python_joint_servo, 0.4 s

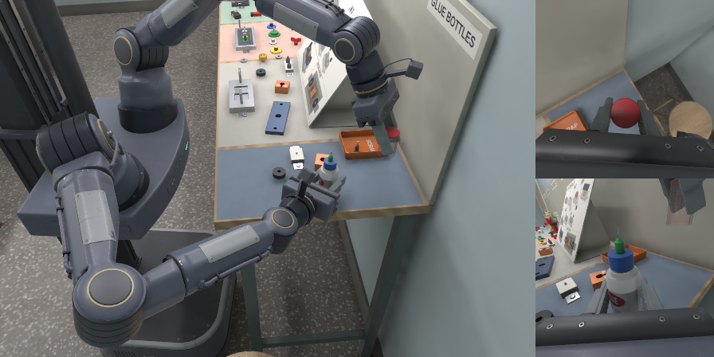R joints -119 -78 -116 103 3 17 73, 553 -100 42, 49 85 -17, 87 -50 0, 41. L joints -28 62 2 49 -25 53 10, 668 -95 140, 40 -20 -89, -44 -90 0, 35. Torso joints 486. Base. Camera 486 -771 681, -8 72 -69, 100 8 -3
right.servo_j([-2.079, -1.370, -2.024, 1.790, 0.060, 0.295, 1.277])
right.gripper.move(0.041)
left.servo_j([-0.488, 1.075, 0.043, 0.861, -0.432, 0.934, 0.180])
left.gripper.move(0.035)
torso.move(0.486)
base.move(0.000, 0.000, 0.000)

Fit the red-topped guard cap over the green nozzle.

right.gripper.move(0.032)
left.servo_j([-0.578, 0.845, 0.049, 1.195, -0.440, 0.865, 0.244])
left.gripper.move(0.027)
